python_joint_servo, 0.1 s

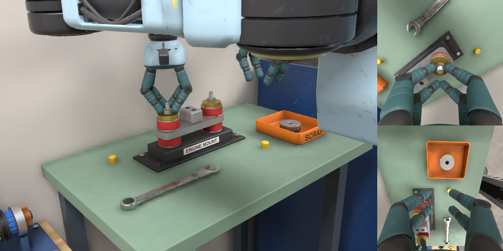R joints 113 46 -110 114 -77 81 64, 423 -154 149, 0 0 -100, -100 -1 0, 33, tips 18 -25 130, 19 24 131, -19 25 131, -19 -25 131. L joints 90 20 -91 82 -90 89 115, 507 47 110, 0 0 -100, 60 80 0, 15, tips 19 15 131, 19 -16 131, -19 -6 131, -19 6 130. Torso joints 701. Base. Camera -119 495 346, 73 -59 -35, -64 -77 -4
right.servo_j([1.972, 0.801, -1.919, 1.998, -1.338, 1.410, 1.116])
right.gripper.move(0.033)
right.move_thumb(0.018, -0.025, 0.130)
right.move_index(0.019, 0.024, 0.131)
right.move_middle(-0.019, 0.025, 0.131)
right.move_ring(-0.019, -0.025, 0.131)
left.servo_j([1.570, 0.347, -1.592, 1.432, -1.571, 1.549, 2.008])
left.gripper.move(0.015)
left.move_thumb(0.019, 0.015, 0.131)
left.move_index(0.019, -0.016, 0.131)
left.move_middle(-0.019, -0.006, 0.131)
left.move_ring(-0.019, 0.006, 0.130)
torso.move(0.701)
base.move(0.000, 0.000, 0.000)

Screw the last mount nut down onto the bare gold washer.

right.move_index(0.019, 0.025, 0.131)
right.move_ring(-0.019, -0.025, 0.130)
left.servo_j([1.568, 0.341, -1.591, 1.459, -1.574, 1.550, 1.447])
left.gripper.move(0.000)
left.move_thumb(0.019, 0.010, 0.129)
left.move_index(0.019, -0.008, 0.128)
left.move_middle(-0.019, 0.000, 0.127)
left.move_ring(-0.019, 0.000, 0.127)
